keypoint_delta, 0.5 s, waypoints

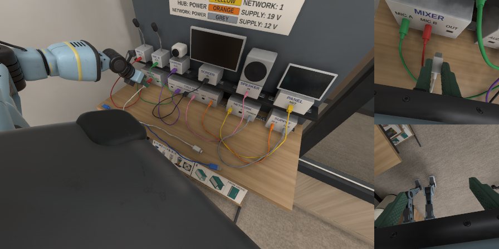R 417 205 -46, 0 100 0, 71 0 -70, 110. L -216 455 649, 29 83 47, 86 -1 -51, 17. Base. Head 44 50. Camera 512, 0 77 64, 100 0 0

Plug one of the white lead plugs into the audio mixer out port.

R500500500 L532519521485501510514500493 B500500500 E499500
